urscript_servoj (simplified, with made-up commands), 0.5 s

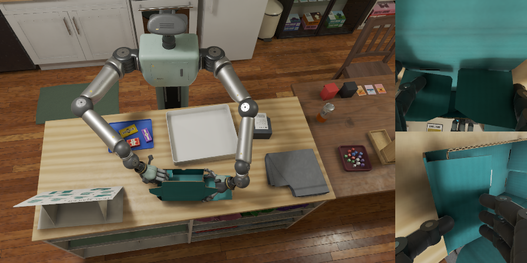R joints 93 35 -102 86 -46 16 61, 640 -62 88, 17 55 -82, 4 82 57, 31, tips 0 -18 136, 23 32 147, 0 31 146, -23 31 146. L joints 91 29 -126 51 -29 64 -49, 659 172 32, -12 -72 -69, 99 -17 1, 111, tips 0 74 145, 23 -80 144, 0 -54 150, -23 -91 135. Torso joints 685. Base. Camera 1189 32 1584, -49 7 -87, 6 100 4
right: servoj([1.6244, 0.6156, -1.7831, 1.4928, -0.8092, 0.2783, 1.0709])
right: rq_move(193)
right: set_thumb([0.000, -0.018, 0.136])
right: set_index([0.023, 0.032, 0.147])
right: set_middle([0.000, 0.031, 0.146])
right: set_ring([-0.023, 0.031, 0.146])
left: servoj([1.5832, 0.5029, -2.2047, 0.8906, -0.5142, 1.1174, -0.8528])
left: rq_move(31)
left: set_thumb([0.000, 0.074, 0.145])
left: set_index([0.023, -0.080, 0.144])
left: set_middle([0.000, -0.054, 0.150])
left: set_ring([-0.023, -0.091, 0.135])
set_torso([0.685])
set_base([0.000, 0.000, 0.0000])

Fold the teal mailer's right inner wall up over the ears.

right: servoj([1.6272, 0.6196, -1.7755, 1.5071, -0.8227, 0.2624, 1.0720])
right: rq_move(104)
right: set_thumb([0.000, -0.063, 0.145])
right: set_index([0.023, 0.030, 0.147])
right: set_middle([0.000, 0.030, 0.146])
right: set_ring([-0.023, 0.029, 0.146])
left: servoj([1.5932, 0.5147, -2.2007, 0.9149, -0.5189, 1.1026, -0.8542])
left: rq_move(88)
left: set_thumb([0.000, 0.046, 0.149])
left: set_index([0.023, -0.062, 0.150])
left: set_middle([0.000, -0.052, 0.149])
left: set_ring([-0.023, -0.081, 0.141])
set_torso([0.683])
set_base([0.000, 0.000, 0.0013])
